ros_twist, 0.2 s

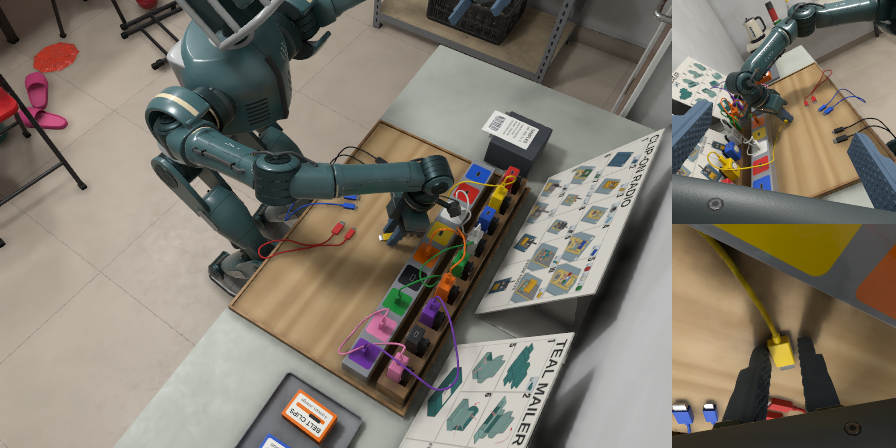R 529 -136 24, -25 -23 -94, 65 -76 1, 23. L 477 287 305, -7 -98 -19, -77 18 -61, 110. Base. Camera 774 -768 1081, -29 47 -84, 85 52 0

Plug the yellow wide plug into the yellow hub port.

right_twist: {linear: {x: 0.000, y: 0.000, z: 0.000}, angular: {x: 0.00, y: 0.00, z: 0.00}}
right_gripper: {position: 0.000}
left_twist: {linear: {x: 0.000, y: 0.000, z: 0.000}, angular: {x: 0.00, y: 0.00, z: 0.00}}
left_gripper: {position: 0.110}
cmd_vel: {linear: {x: 0.000, y: 0.000}, angular: {z: 0.00}}
